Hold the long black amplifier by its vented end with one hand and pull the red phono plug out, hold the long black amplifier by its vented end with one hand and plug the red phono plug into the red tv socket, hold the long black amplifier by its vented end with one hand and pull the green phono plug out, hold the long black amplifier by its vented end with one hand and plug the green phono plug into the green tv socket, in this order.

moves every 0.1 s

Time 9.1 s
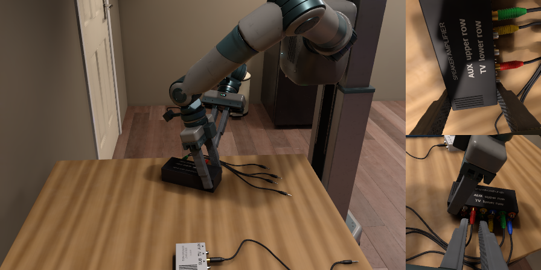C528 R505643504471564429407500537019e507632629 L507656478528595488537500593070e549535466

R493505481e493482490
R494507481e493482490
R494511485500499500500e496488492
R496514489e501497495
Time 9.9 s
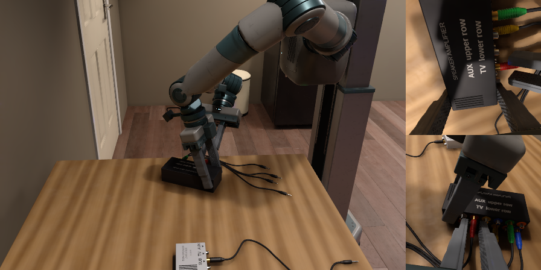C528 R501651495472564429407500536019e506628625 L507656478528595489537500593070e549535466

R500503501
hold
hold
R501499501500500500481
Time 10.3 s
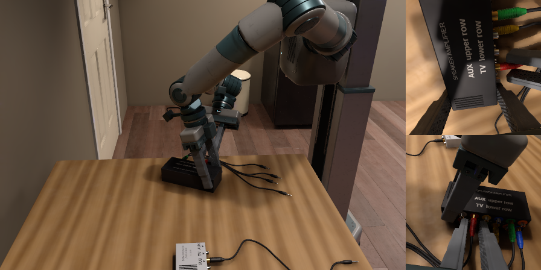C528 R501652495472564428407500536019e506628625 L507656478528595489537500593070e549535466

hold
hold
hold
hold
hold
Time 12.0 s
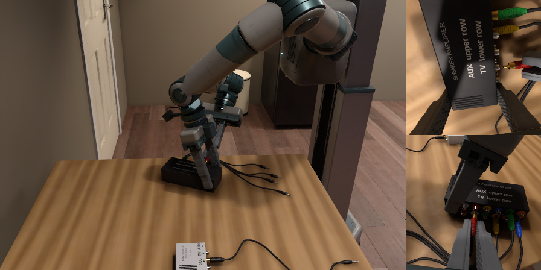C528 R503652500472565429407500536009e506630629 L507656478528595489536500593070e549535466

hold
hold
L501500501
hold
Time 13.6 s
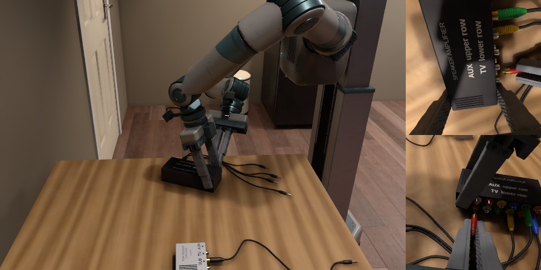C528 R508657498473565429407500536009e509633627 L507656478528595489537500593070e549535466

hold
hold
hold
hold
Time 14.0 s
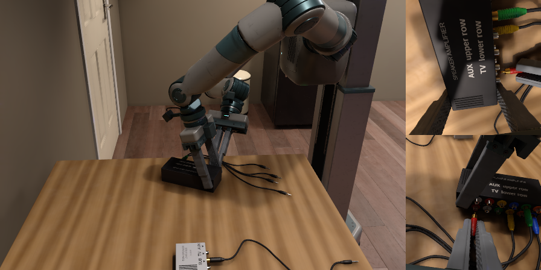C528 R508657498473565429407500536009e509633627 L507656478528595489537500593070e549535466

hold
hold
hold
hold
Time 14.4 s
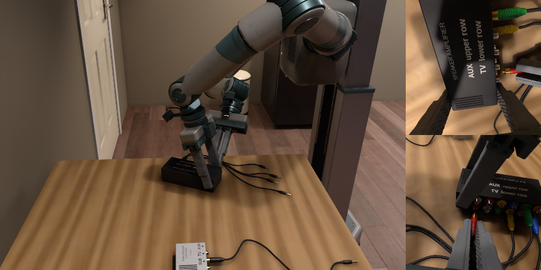C528 R508657498473565429407500536009e509633627 L507656478528595489537500593070e549535466

R500498498
R499499495
R498498493
R498499493
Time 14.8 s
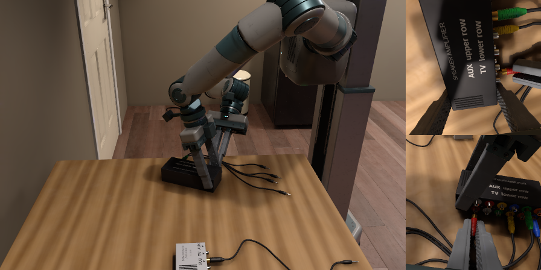C528 R507657496473565429407500536009e509633626 L507656478528595489537500593070e549535466

R498498494 L501500502501501501500
R499498495 L501500503
R499498495 L502501504
R498498494499500500500 L502501505502501501500
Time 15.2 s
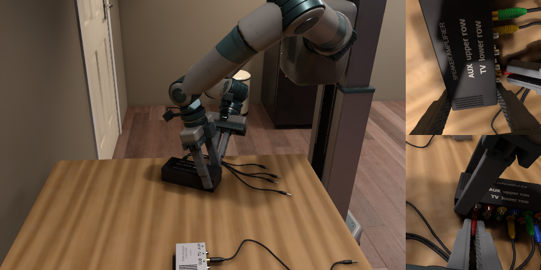C528 R507657495473565429407500536009e510632624 L507656478528595489537500593070e549535466

R498498493
R498497492 L503501506503501500500
R498497493498500501500
hold
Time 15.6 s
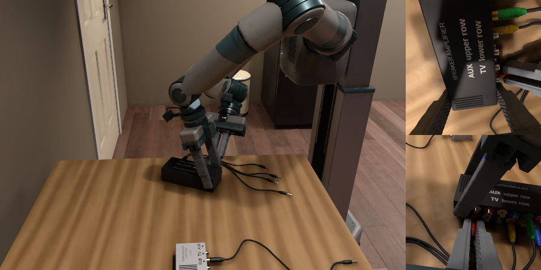C528 R506657493473566430407500536009e510631623 L507656478528595489537500593070e549535466

R500498498 L502501504502501501500
R501498499499500500500 L501500503501500501500
R501499501 L501500501500500501500
R501499502500500500500 L500500500
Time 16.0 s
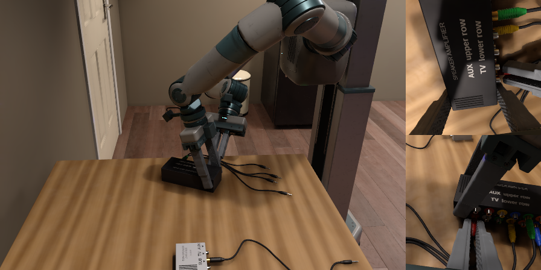C528 R506657493473566430407500536009e510631623 L507656478528595489537500593070e549535466

hold
hold
hold
hold
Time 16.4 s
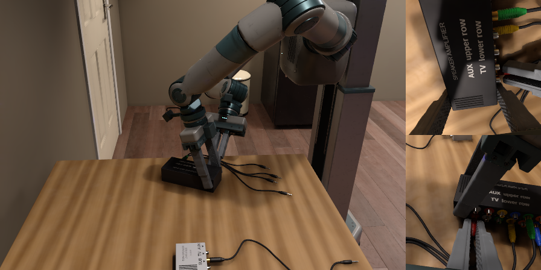C528 R506657493473565429407500536009e510631623 L507656478528595489537500593070e549535466

R501499501500500500510 L501500501
R501499501500500500508
hold
hold
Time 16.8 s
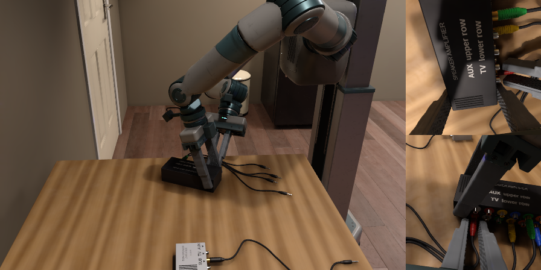C528 R506657493473566429407500536017e510631623 L507656478528595489537500593070e549535466

R501498501
R501493502
R501487503
R502477504
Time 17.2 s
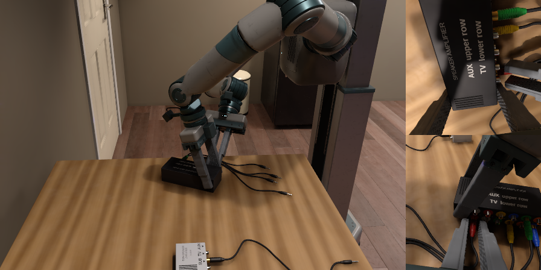C528 R506655494473566429407500536017e509630623 L507656478528595489537500593070e549535466

R501471505
R494469508499500500500
R484472511
R474481513
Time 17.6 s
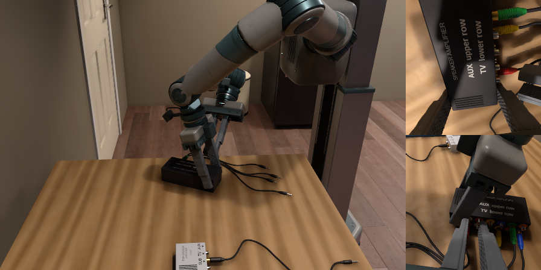C528 R503645496473565429407501536017e506626624 L507656478528595489537500593070e549535466

R467489514
R465497514
R465500513
R470507510
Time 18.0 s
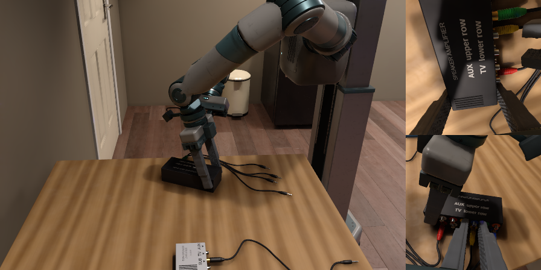C528 R491644501473565429407501536017e501623629 L507656478528595489537500593070e549535466

R477513506499500501500
R486517502
R493517499
R498513498
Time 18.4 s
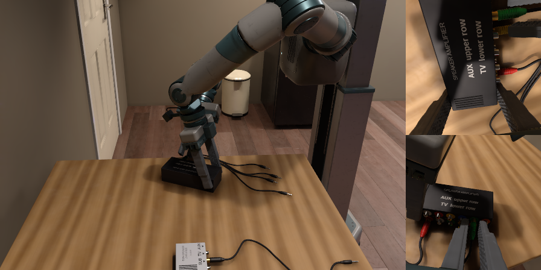C528 R485650501473564429407500536017e501625632 L507656478528595489537500593070e549535466

R499509499
R501505499
R501502500
hold
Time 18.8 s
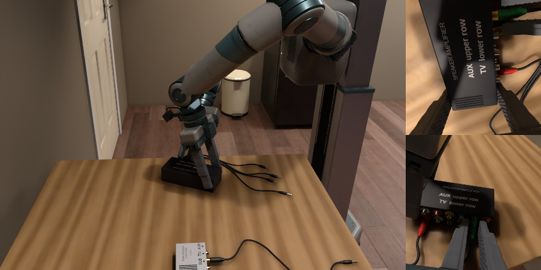C528 R485652500473564429407500536017e502627632 L507656478528595489537500593070e549535466

hold
R501499501500501500483
hold
R501498501500500500500
hold
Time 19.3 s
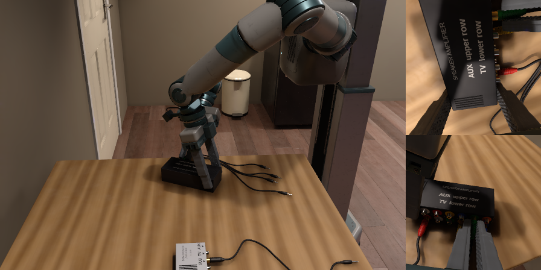C528 R485652500472564429407500536010e502627632 L507656478528595489537500593070e549535466

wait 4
R501498501
hold
hold
R502498503e498497500 L500500500500499501500
R502498504500501500500 L500500500500498501500
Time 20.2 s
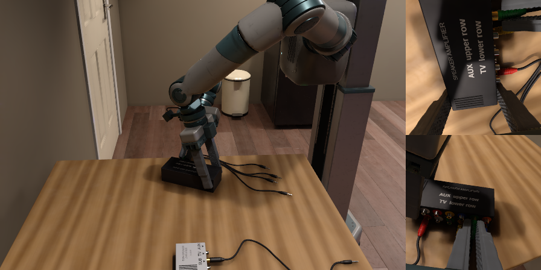C528 R485652500472565429407500536009e502626632 L507656478528595489537500593070e549535466

R503499505
R503499506501501499500 L500500499499496501500
R504499508
R505498510
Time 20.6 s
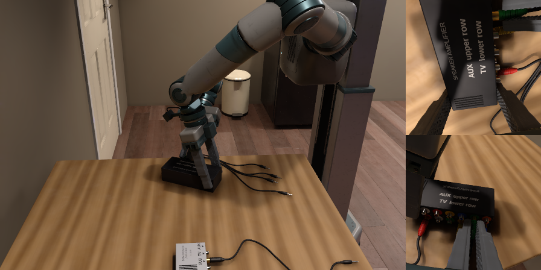C528 R486652501472565429407500537009e502626632 L507656478528595489538500593070e549535466

R506498513 L500500499500497502500
R506498514500499500500 L500500500
R504498510 L500500501500500501500
R502499507499499501500 L500500501500502501500
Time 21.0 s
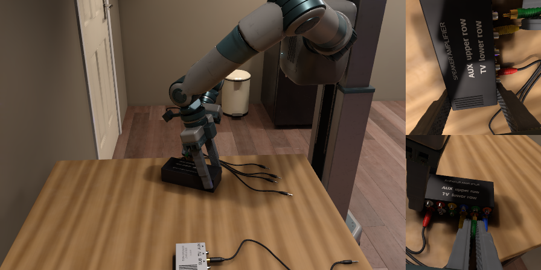C528 R487652505472565429407500537009e501627635 L507656478528595489535500594070e549535466

R502499504
hold
hold
hold
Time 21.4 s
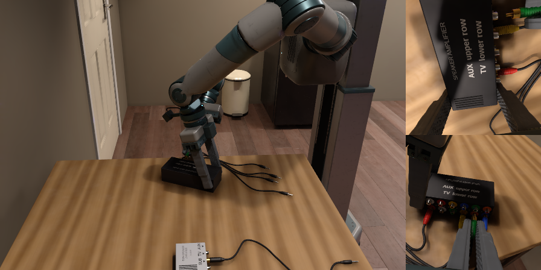C528 R488652506472564429407500536009e501628636 L507656478528595489537500593070e549535466

hold
R501494502
R502489502
R506483500
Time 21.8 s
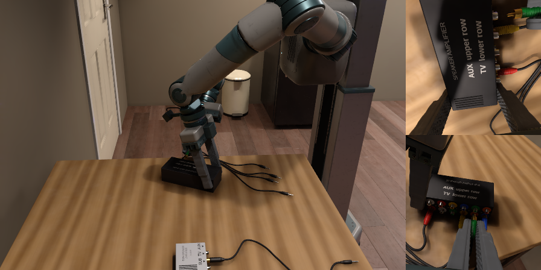C528 R488650506472564429407500536009e500627637 L507656478528595489537500593070e549535466

R511482496
R520487492
R525495489
R523508489
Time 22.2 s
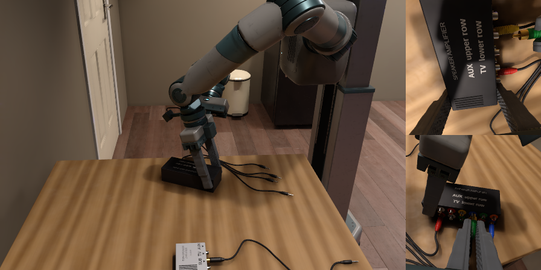C528 R493646504472564429407500536009e501626633 L507656478528595489537500593070e549535466

R517519492
R509524495
R504523498
R501518500
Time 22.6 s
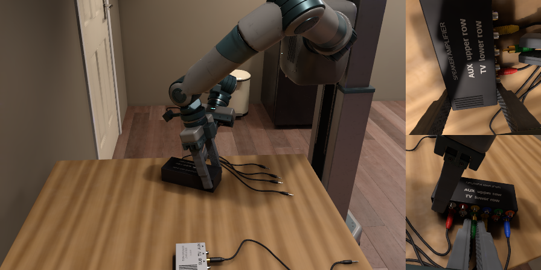C528 R497653501472564429407500536009e505630631 L507656478528595489537500593070e549535466

R501513501
hold
R501502501
hold
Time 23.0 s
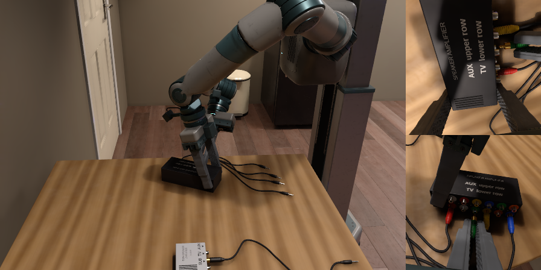C528 R497657501472564429407500536009e506632631 L507656478528595489537500593070e549535466

hold
hold
hold
hold
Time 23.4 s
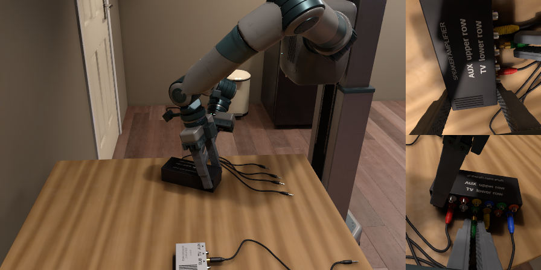C528 R497657501472564429407500536009e506632631 L507656478528595489537500593070e549535466

hold
R499499498500500499500
R498499495
R498499493
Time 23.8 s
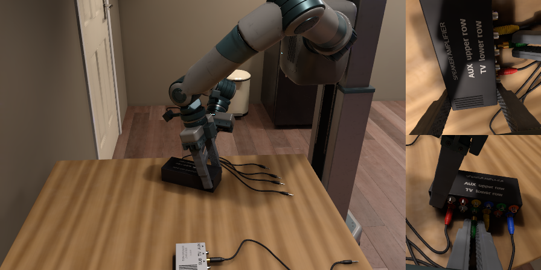C528 R497657500473565429407500536009e506632631 L507656478528595489537500593070e549535466

R498499493 L501500501
R498499494 L501500502501501501500
R498498495 L502500503
R499498495499500501500 L502500504502502501500
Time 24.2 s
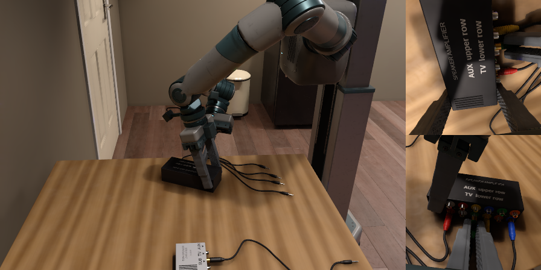C528 R496657498473565429407501536009e506631629 L507656478528595489537500593070e549535466

R498498494 L502501505502503500500
R498498493 L503501505502504500500
R498497492 L503501506
L503501506503504500500
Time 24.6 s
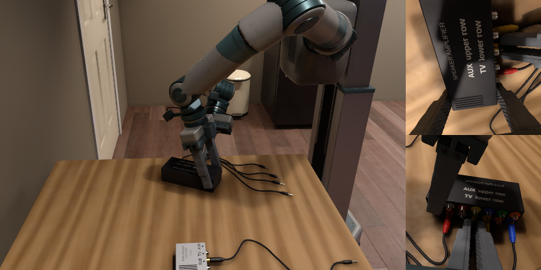C528 R496657497473565429407500536009e507630627 L507656478528595489537500593070e549535466

hold
R500498498 L502500504502502500500
R500498499 L501500503501501500500
R500499500499500500500 L501500501500500501500
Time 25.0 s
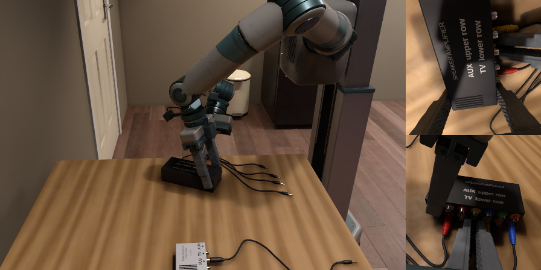C528 R495657496472565429407500536009e507630627 L507656478528595489537500593070e549535466

R501499502500500500500 L500500500500499501500
hold
hold
L500500500499499501500
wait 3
L500500500500500501500
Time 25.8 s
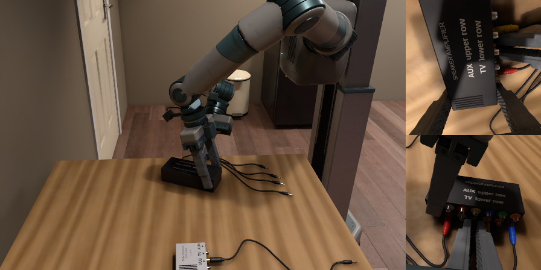C528 R495657496472565429407500536009e507630627 L507656478528595489537500593070e549535466

R501499501500500500510 L501500501
R501499501500500500503
R499498502
R499494502
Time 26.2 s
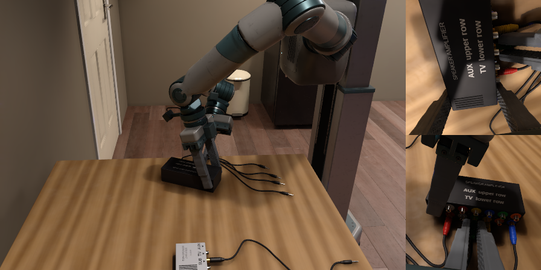C528 R495657496473565429407500536012e507630627 L507656478528595489537500593070e549535466

R501488502
R502479504
R503472508500500500528e489486502 L501500501
R506465515
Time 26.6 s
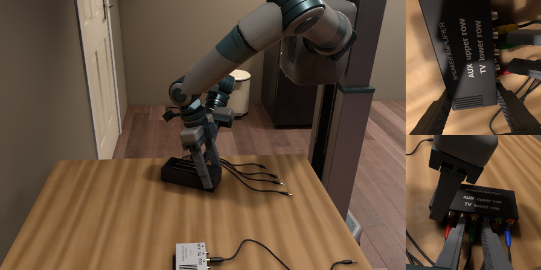C528 R496650498472565429407500537040e505628627 L507656478528595489537500593070e549535466

R509461522 L500500500500501501500
R512459529 L498499497500503501500
R513461533 L495498492500506501500
R512469531 L490498484500511501500
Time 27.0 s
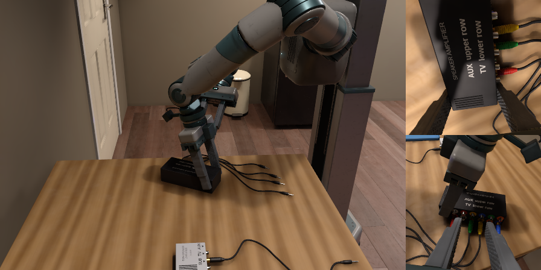C528 R500636508472565429407500536040e500623632 L506656476528595488541500591070e549535466

R510478524 L486498478500515501500
R506487515 L483498473500518501500
L482498471500520501500
L481498470500520501500
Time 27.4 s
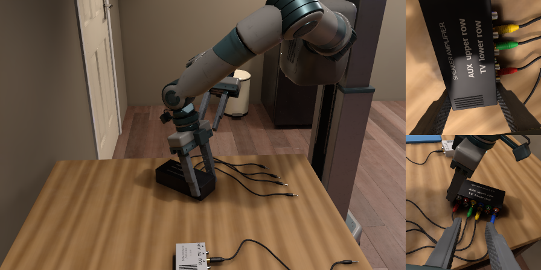C528 R502632512472565429407500536040e498622635 L500656466524595482560499580070e549537465

L481498470500521501500
L480498471500521501500
L481498471500521501500
L481498471500520501500
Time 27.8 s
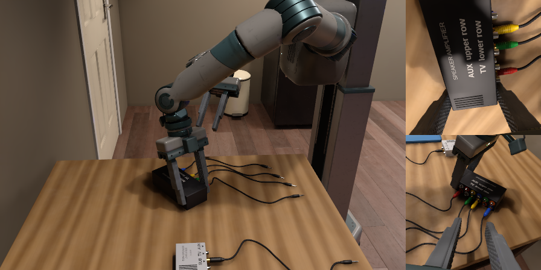C528 R502632512473565429407500537040e498622635 L493656455519595477578499562070e548539465

L481498471500520501500
L480498471500520501500
L481498472500520501500
L483498475500518501500
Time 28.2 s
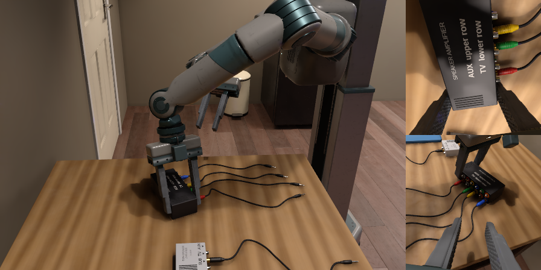C528 R502632512473565429407500536040e498622635 L486656445513595473591500541070e548542464

L485498478500516501500
L489498484501512501500
L493498489501508501500
L497499495
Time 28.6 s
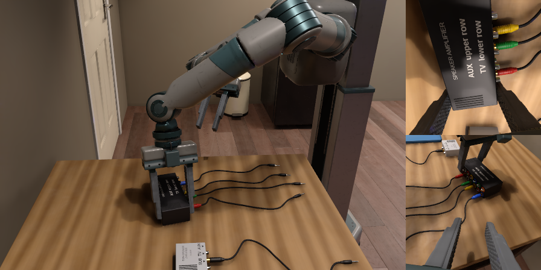C528 R502632512473565429407500536040e498622635 L482656439508595472596500528070e548544463

L499500499500502500500
L500500501
hold
hold
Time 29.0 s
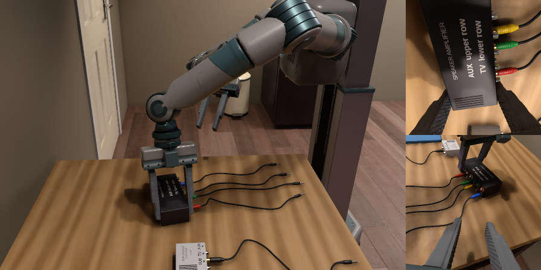C528 R502632512473565429407500536040e498622635 L482656439508595471596500527070e548544463

hold
hold
hold
hold
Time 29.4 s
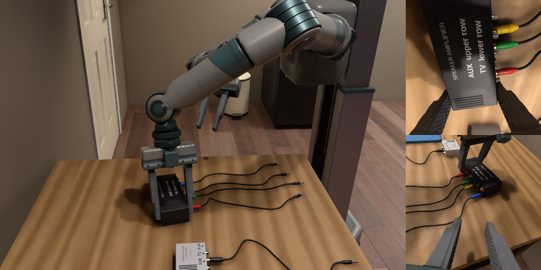C528 R502632512473565429407500536040e498622635 L482656439508595471596500527070e548544463

L501499501500500500500
hold
hold
hold
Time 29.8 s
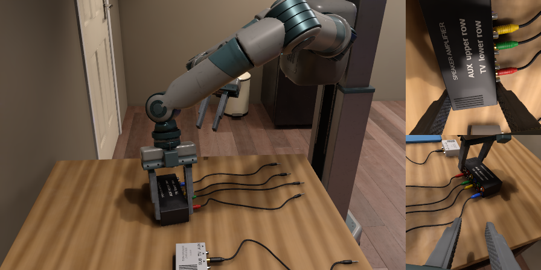C528 R502632512473565429407500536040e498622635 L481656439508595471596500527070e548544463

L501499501500500500515
hold
hold
hold
